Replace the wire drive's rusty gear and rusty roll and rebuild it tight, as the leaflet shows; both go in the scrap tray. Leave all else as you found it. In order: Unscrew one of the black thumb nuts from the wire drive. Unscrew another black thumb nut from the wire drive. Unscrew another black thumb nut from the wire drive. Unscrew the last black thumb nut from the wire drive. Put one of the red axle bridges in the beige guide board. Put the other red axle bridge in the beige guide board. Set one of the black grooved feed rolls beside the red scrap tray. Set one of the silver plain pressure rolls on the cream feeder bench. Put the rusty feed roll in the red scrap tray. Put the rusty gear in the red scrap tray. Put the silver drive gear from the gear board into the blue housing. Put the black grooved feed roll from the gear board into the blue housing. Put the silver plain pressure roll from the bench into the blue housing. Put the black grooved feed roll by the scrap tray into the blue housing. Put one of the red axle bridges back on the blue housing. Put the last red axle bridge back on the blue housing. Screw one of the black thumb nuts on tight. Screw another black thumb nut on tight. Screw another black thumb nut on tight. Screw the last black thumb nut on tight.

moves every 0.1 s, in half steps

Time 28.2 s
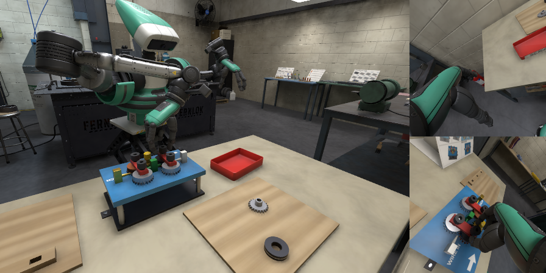C521 R470563381500600501417501444017t515525624i515570625m506543574r490540566l479539559e409502386 L533534503500600500417500556096t515512623i521394624m504394625r487393622l472396602e521523594

R500498502500532500500
hold
hold
Rt500501500i500499500
Rt500504500i500495500
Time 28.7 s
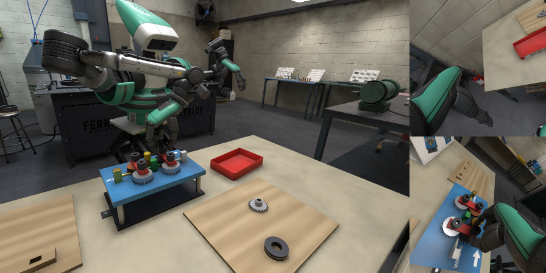C521 R470562381500600501410501456017t515525624i515570625m506543574r490540566l479539559e411501386 L533534503500600500417500556096t515512623i521394624m504394625r487393622l472396602e521523594

Rt500504500
Rt500504500i500495500
Rt500504500i500495500
Rt500499500i500495500
Rt500502499i500497499
Rt501510497i501490497m500500498r500500498l500500499
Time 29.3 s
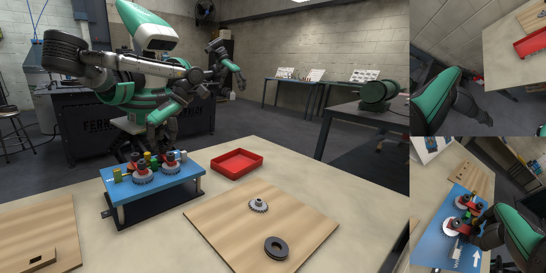C521 R470562381500600501410501456011t515528624i515564626m506543574r490540566l479539559e411501386 L533534503500600500417500556096t515512623i521394624m504394625r487393622l472396602e521523594

Rt502518495i503484494m500500497r500500497l501500497
Rt502520494i503482493m500500497
Ri503481493m500500497r500500497l501501497
Rm500500497r500500497
Rm500500497r500500497l500500498
